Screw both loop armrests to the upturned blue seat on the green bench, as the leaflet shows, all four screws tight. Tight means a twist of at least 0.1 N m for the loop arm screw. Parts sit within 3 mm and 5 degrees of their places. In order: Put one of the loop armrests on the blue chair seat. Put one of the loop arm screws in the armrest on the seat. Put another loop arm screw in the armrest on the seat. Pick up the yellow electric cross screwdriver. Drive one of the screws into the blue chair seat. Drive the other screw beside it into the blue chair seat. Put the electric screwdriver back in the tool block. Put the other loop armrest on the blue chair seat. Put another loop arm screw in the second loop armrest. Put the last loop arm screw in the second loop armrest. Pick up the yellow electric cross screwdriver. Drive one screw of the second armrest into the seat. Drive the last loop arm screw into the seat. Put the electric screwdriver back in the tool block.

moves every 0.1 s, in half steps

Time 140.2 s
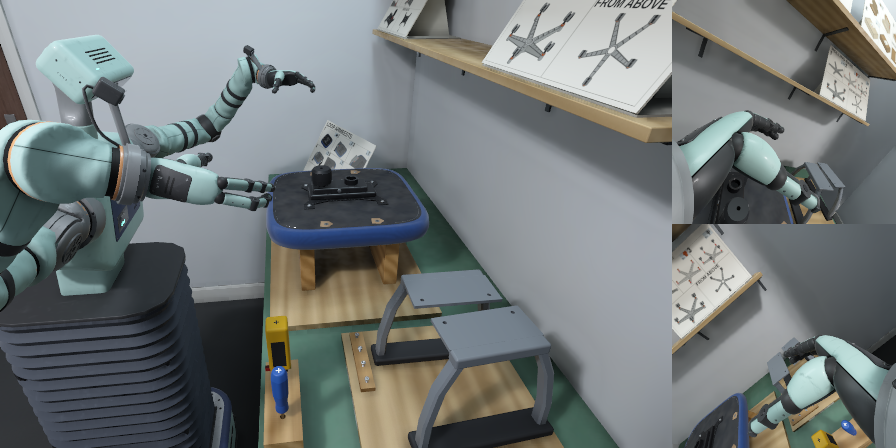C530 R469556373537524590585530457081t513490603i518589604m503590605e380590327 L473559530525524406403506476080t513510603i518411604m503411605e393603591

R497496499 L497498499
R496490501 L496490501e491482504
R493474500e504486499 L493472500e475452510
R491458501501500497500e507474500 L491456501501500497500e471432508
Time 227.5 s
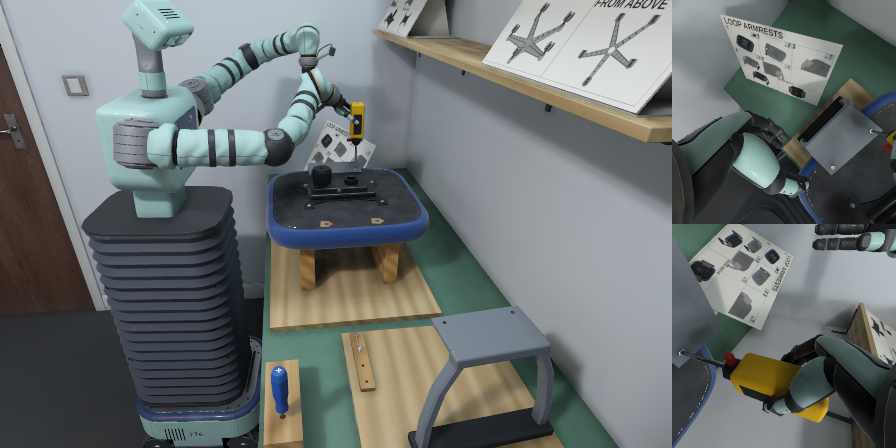C530 R517593577573568496507499600038t509512606i518561606m504563606e463586490 L483584601508573432509432427051t512493604i518428605m503429605e421554652

R500496493497492499500t515518497
R500492490497480499500t516525495
R499492488498476501500t513527495m500491498
R497494492500478500500
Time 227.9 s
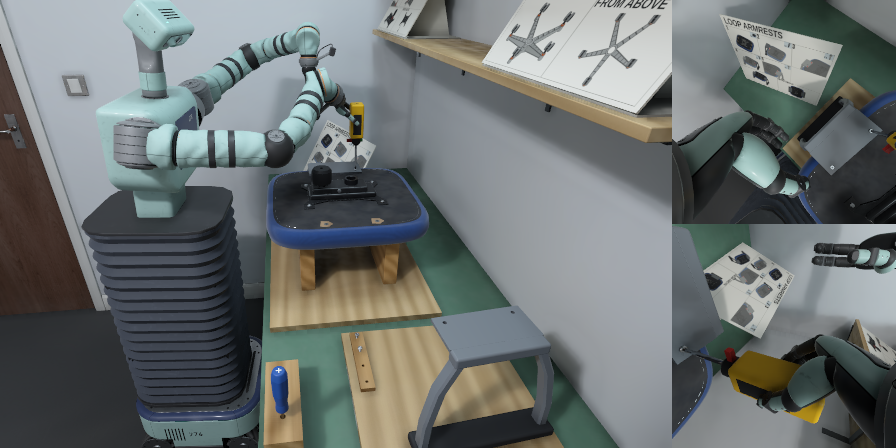C530 R517592576573568505493500600037t516512606i518561607m504562607e464586487 L483584601508573433509432427051t512493604i518428605m503429605e421554652

R498494497500486500500
R497492499
R496490501
R496486501
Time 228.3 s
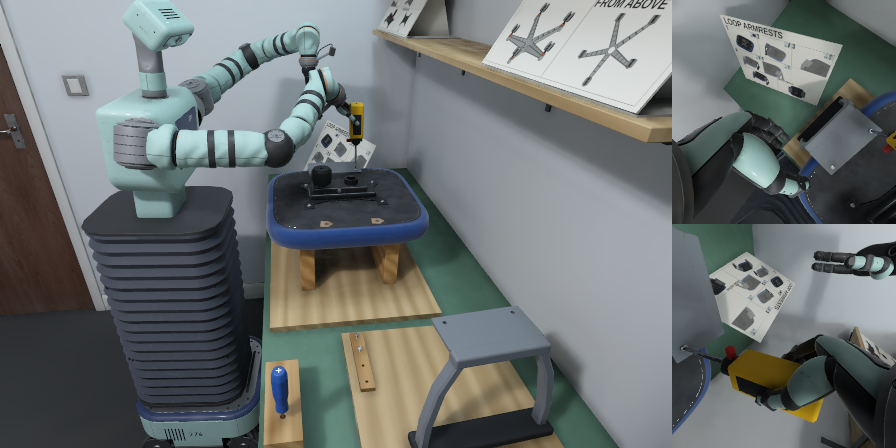C530 R517592576572569509486501599037t519513606i519562607m504562607e464586487 L483584601508573433509432427051t512493604i518428605m503429605e421554652

hold
hold
R495490496
R495496496503496501500
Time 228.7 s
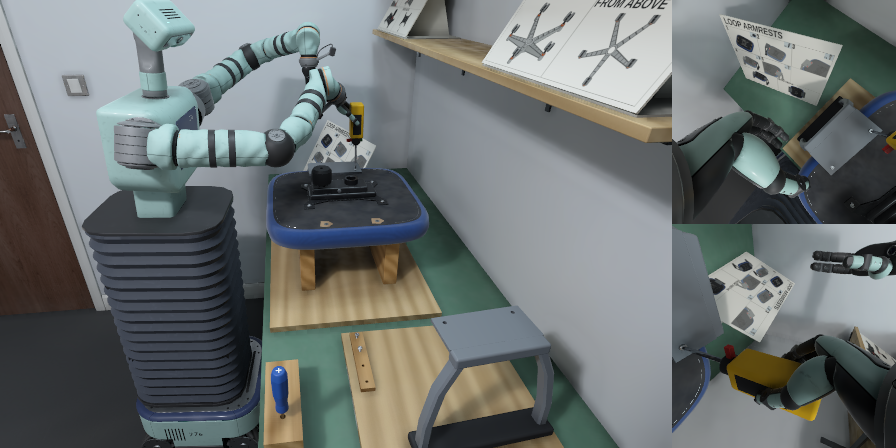C530 R518592576572569510486501599036t520513606i519562607m504562607e464585487 L483584601508573433509432427051t512493604i518428605m503429605e421554652

R495502496503492501500
R495502496503490498500
R496500498503490501500
hold
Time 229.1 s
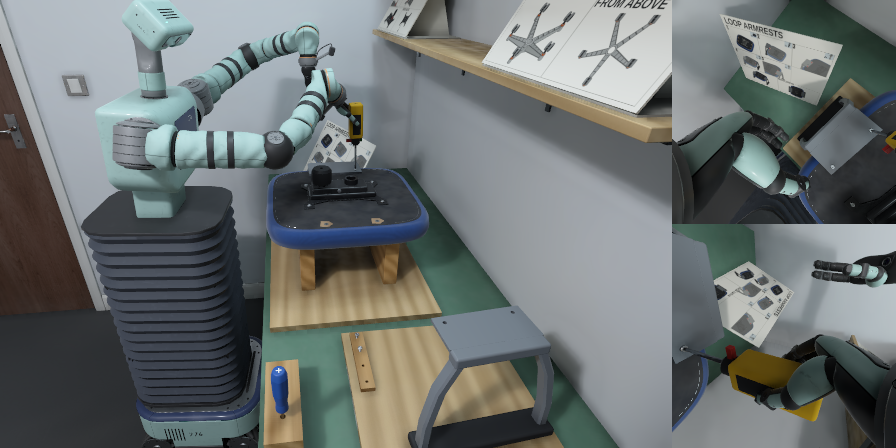C530 R517592576571568515479501598036t520513606i518562607m504562607e464586486 L483584601508573433509432427051t512493604i518428605m503429605e421554652

R500496500
R499492498
R497488499
hold
